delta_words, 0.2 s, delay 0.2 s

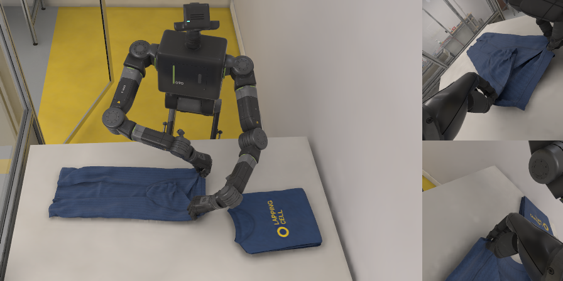R 78 1613 1203, -2 100 0, 98 2 20, 0, tips 15 35 124, 21 50 125, 3 48 126, -13 47 122, -28 49 109. L 74 1614 988, -5 100 1, 97 5 -22, 0, tips 13 -53 119, 20 -55 125, 3 -60 124, -13 -54 121, -28 -56 110. Base. Camera 2465, 6 76 65, 100 -8 0

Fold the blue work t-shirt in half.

R right 1 up 18 cw 1t504535484i497480490m502490494r500500500l500500500 L right 2 up 19 ccw 1 open 1t507481489i499517493m501506498r500500500l500500500 B500500500
